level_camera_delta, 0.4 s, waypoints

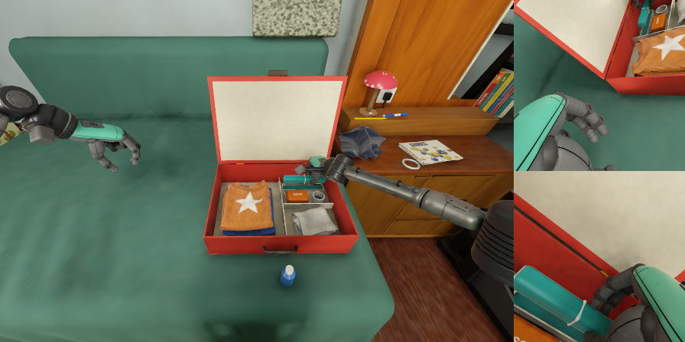R 207 533 540, -1 98 19, -1 -19 98, 22, tips 15 29 124, 23 65 125, 6 65 125, -10 43 56, -22 42 51. L -360 353 412, 0 100 1, -73 0 -69, 34, tips 15 -23 125, 24 -71 125, 7 -72 126, -10 -40 66, -22 -39 59. Base. Head 0 27. Camera 622, 0 68 73, 100 0 0

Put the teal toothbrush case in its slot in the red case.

R500517505500500500485t502512497i500495499m500494498r500500500l501500500 L500500500500500500501t500500500i500500500r500500499l500500500 B500500500
